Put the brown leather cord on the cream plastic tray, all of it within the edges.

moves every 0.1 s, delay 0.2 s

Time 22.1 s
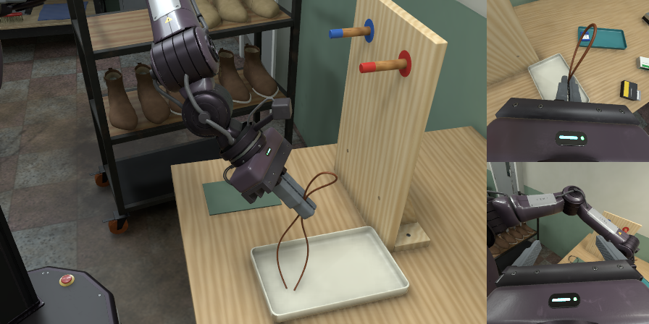C538 R415562424572517567569469434110e336605339 L525631384568569475464501407002e461555469

L510528521502508505500e507518519
L512529517502508505500e505516510
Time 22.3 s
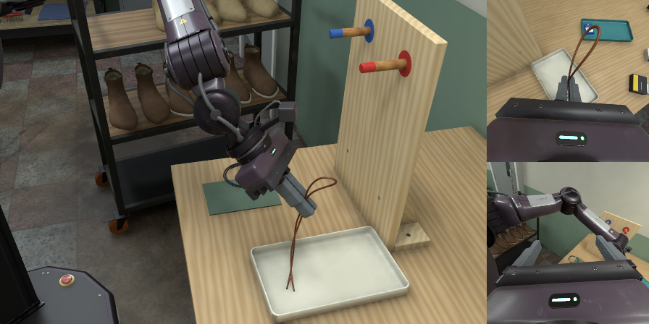C538 R415562425572517567569469434110e336605339 L527637390564571472459501409002e463558475

L513529513502509505500e503517506
L512527509503510505500e503521500
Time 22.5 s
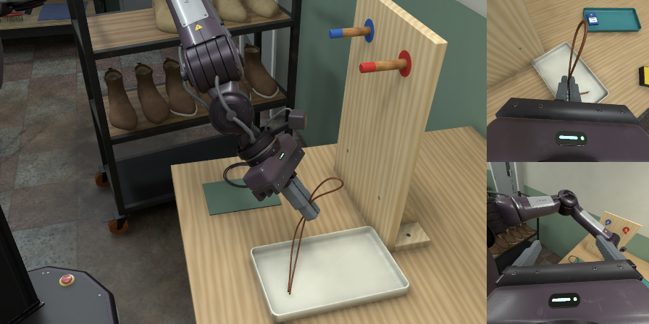C538 R415562425572518567569469434110e336605339 L529643394560574469454500411002e465561480

L512525506503509505500
L511523502503509505500
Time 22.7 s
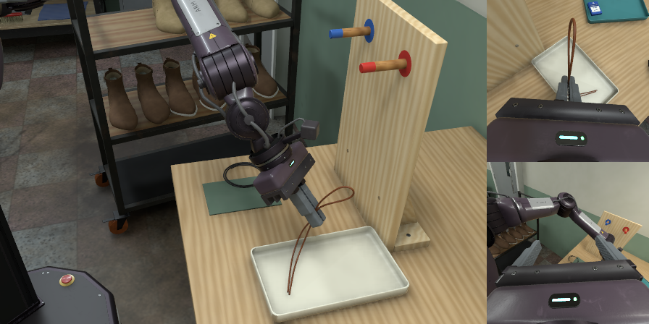C538 R415562425572518567569469434110e336605339 L533650396555577467448501415002e465565482

L510521498503509504500
L507517497503508503500
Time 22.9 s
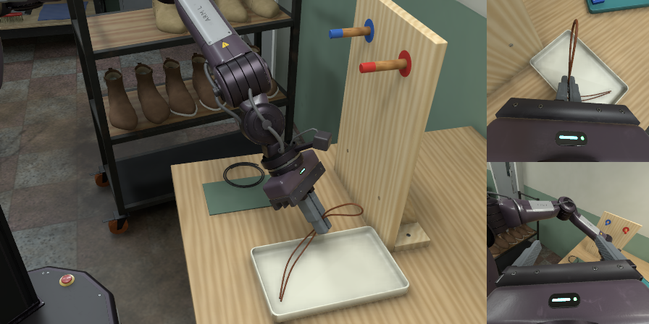C538 R415562425572518567569469434110e336605340 L536656397549580465442500418002e466569482

L504515498502506503500
L501514500502505502500
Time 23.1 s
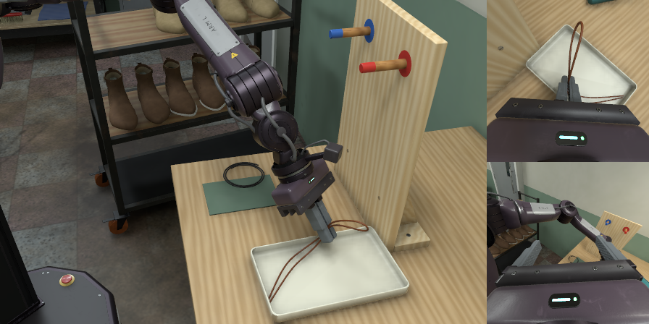C538 R415562425572518567569469434110e336605340 L538661397544582464437501423002e465572478

L499513501502504502500
L499508501
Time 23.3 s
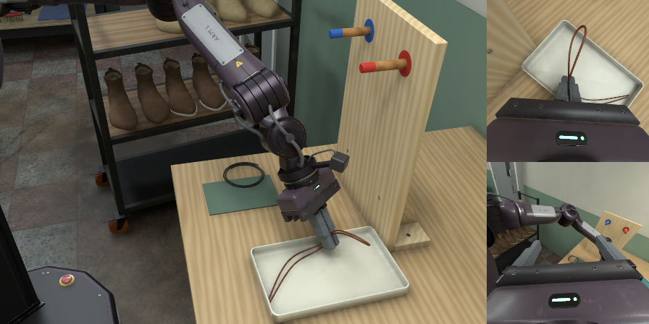C538 R415562425572518567569469434110e336605340 L539664396541584464433500425002e465574475

hold
hold
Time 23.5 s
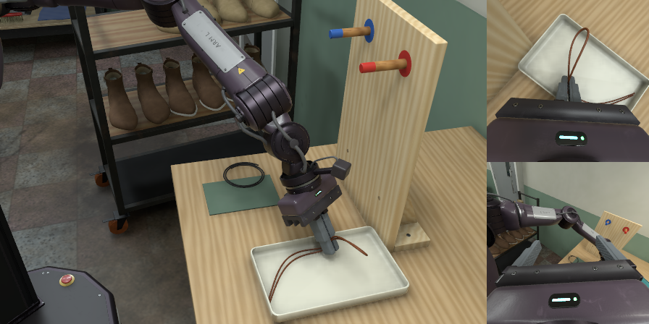C538 R415562425572518567569469434110e336605340 L539667396538585464431500427002e464576473

hold
hold
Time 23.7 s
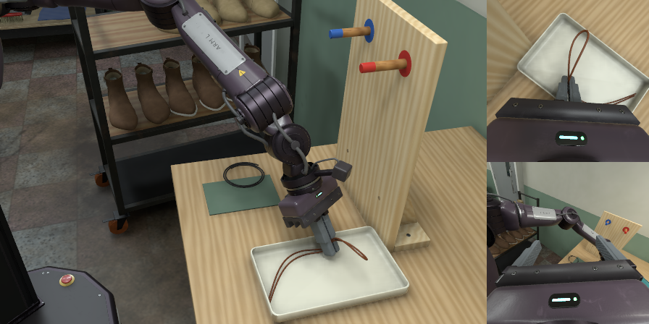C538 R415562425572518567569469434110e336605340 L539667396539585464431500427002e464577472

hold
L497498500
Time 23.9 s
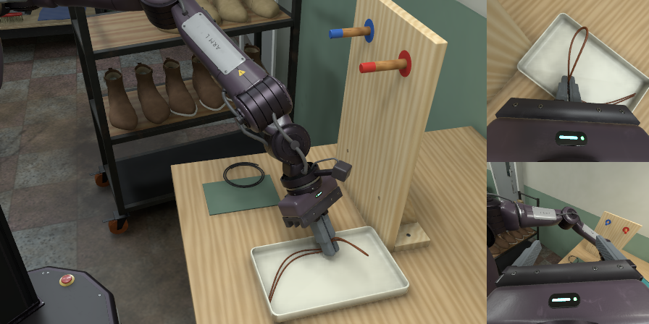C538 R415562425572518567569469434110e336605340 L539667396539585464431500427002e464577472

hold
L498498501
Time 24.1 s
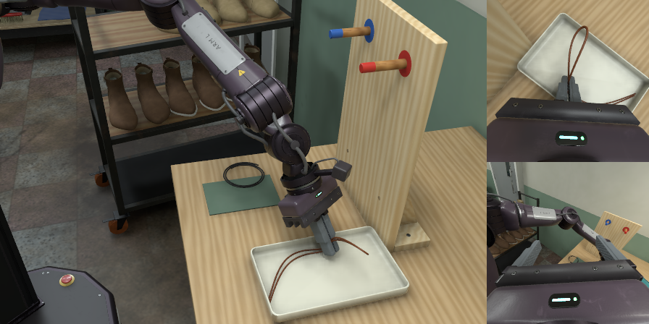C538 R415562425572518567569469434110e336605340 L539667396539585464431500427002e464577472

hold
hold
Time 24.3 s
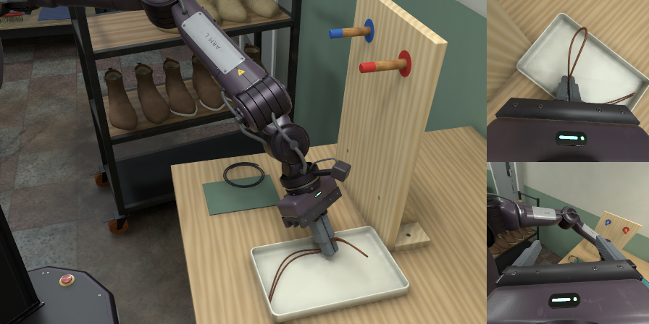C538 R415562425572517567569469434110e336605340 L539667396539585464431500427002e464577472

hold
hold
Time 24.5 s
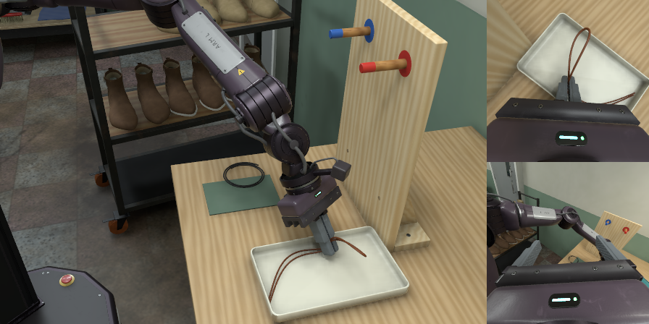C538 R415562425572517567569469434110e336605340 L539667396539585464431500427002e464577472

hold
L498499501500500499524
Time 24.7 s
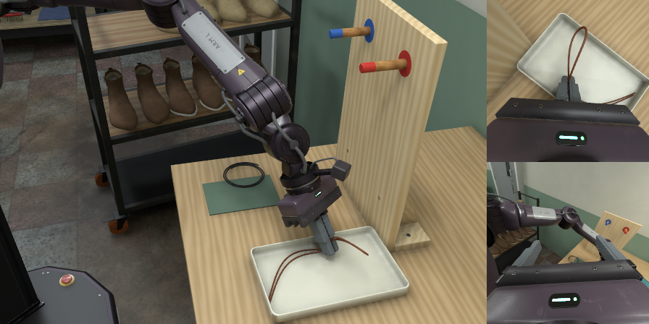C538 R415562425572518567569469434110e336605340 L539667396539585464432500427002e464577472

hold
L499499501500500500500
hold
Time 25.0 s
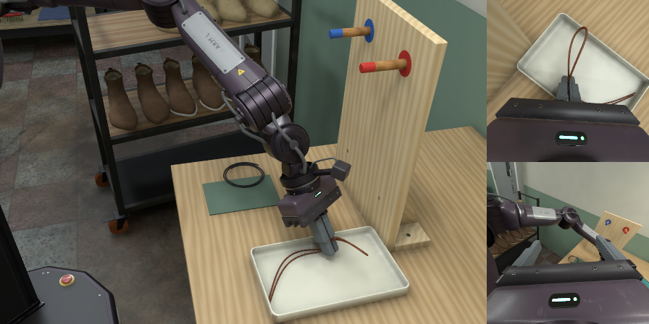C538 R415562425572517567569469434110e336605340 L539667396539585464431501427002e464577473

hold
hold
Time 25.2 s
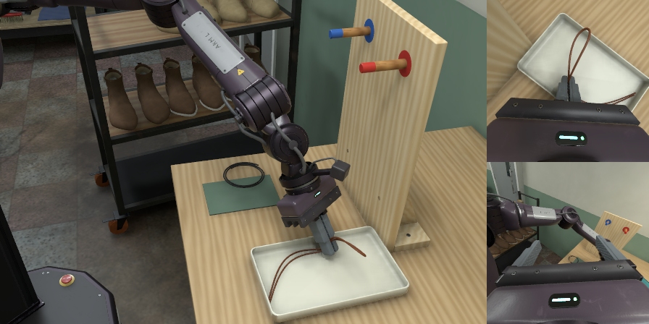C538 R415562425572518567569469434110e336605340 L539667396539585464432501427002e464577473

L498497500
L498489501
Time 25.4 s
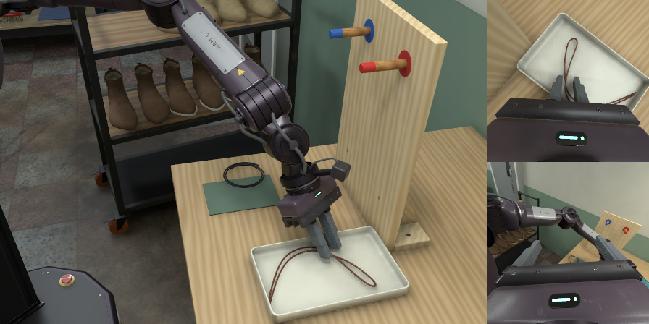C538 R415562425572518567569469434110e336605340 L539667396539585464431501427026e464577472

L497479502
L495469504499499499500
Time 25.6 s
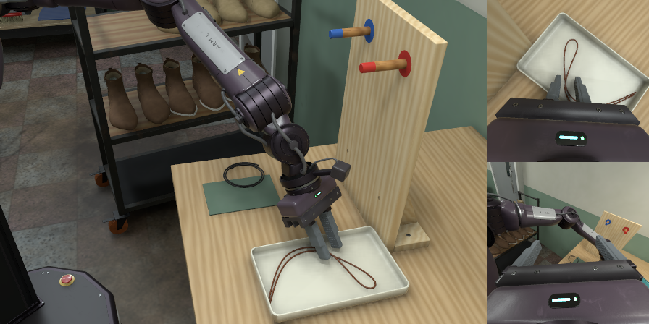C538 R415562425572518567569469434110e336605340 L539667396539585464431501427026e464577472

L491464506498498498519
L484462511496495495500
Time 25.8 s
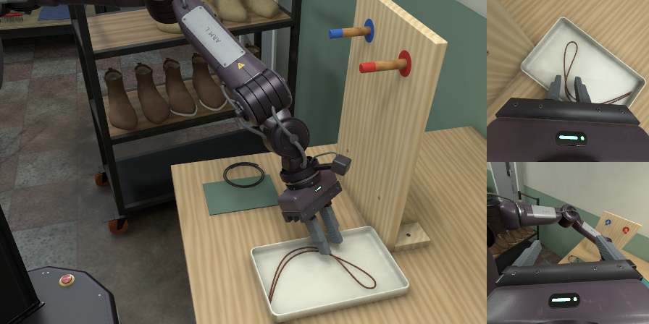C538 R415562425572517567569469434110e336605340 L539663396539585464432501427026e465574474

L476461515494492492500
L473462517493491491500
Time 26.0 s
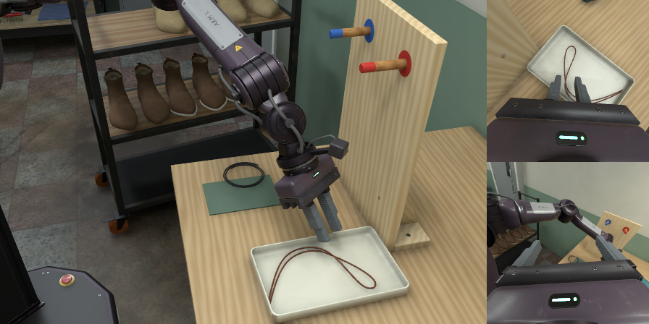C538 R415562425572517567569469434110e336605340 L537655398541584463433501426026e466569480

L474466517493491492500e496487534
L480474512495493494500
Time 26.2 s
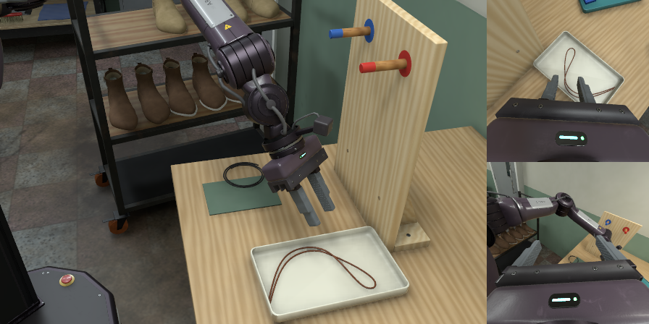C538 R415562425572517567569469434110e336605340 L532647401548579462437501422044e466565490

L487483508497495496500
L493492503
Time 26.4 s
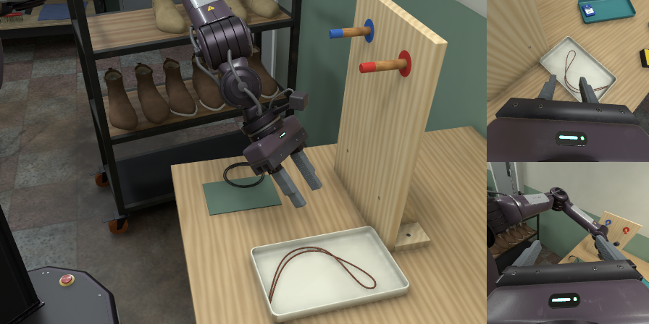C538 R415562425572517567569469434110e336605339 L527639405555574461443500418045e465561499

L497497501
L499499500500500499500
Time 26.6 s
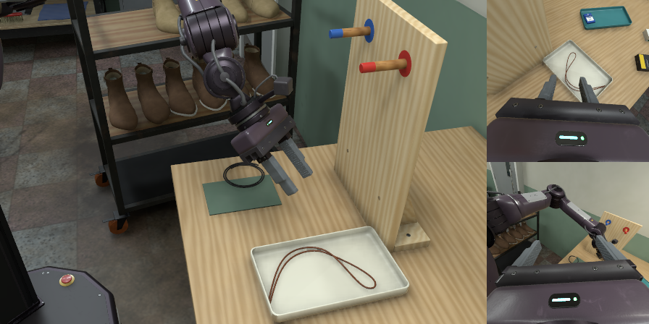C538 R415562425572517567569469434110e336605339 L524635407559571462446500416045e464560502

hold
L498500501500500500500
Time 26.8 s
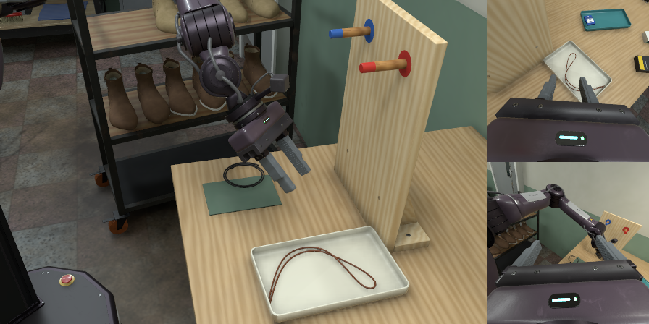C538 R415562425572518567569469434110e336605339 L523635407560571462446500416045e464560503

hold
hold
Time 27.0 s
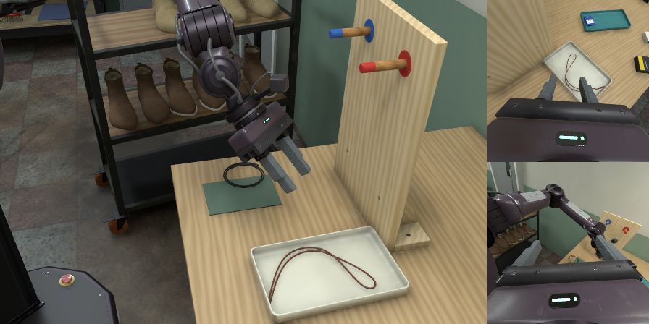C538 R415562425572518567569469434110e336605339 L524635407560570462446500416045e464560503

hold
hold
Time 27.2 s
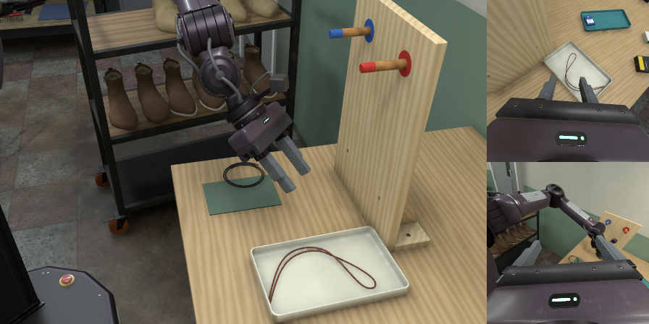C538 R415562425572518567569469434110e336605339 L523635407560570462446500416045e464560503

hold
hold
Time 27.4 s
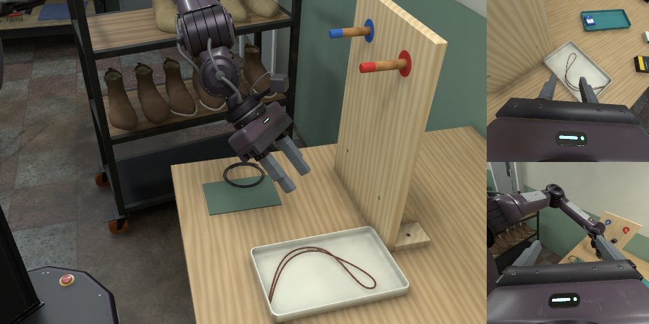C538 R415562425572518567569469434110e336605339 L523635407560570462446500416045e464560503

hold
hold
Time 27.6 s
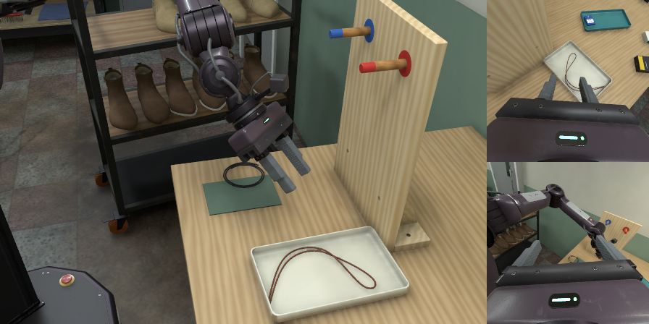C538 R415562425572518567569469434110e336605339 L523635407560570462446500416045e464560503

hold
hold
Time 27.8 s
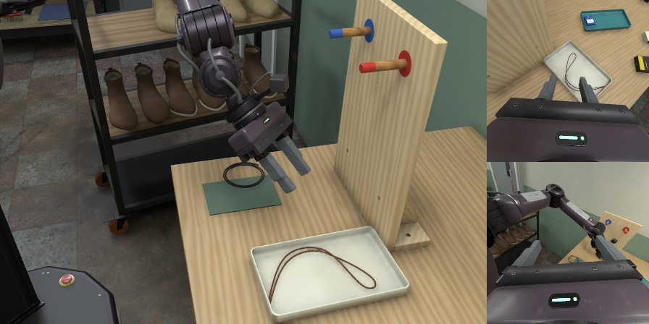C538 R415562425572518567569469434110e336605339 L523635407560570462446500416045e464560503

done
